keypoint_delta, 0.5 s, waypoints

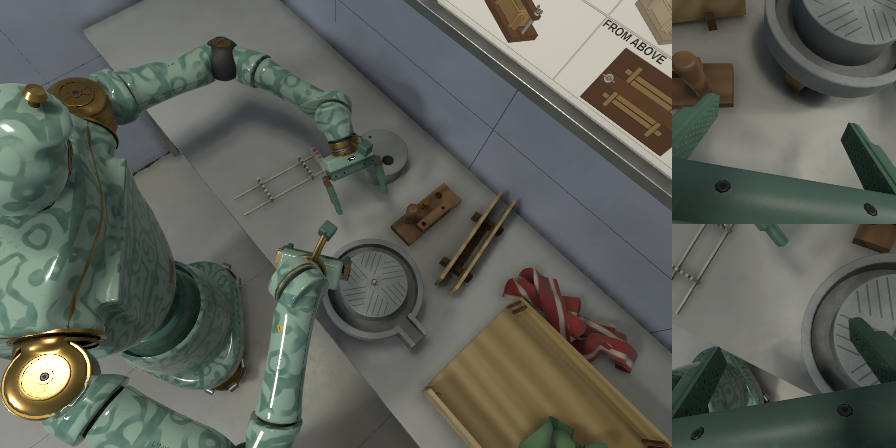R -22 778 264, 11 84 53, 97 1 -23, 110. L 76 844 428, 33 69 -64, -90 2 -44, 110. Base. Camera 982, 2 92 40, 100 -2 0

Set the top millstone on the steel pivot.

R588540590504501502504499498 L509513573461531542471537518 B500500501
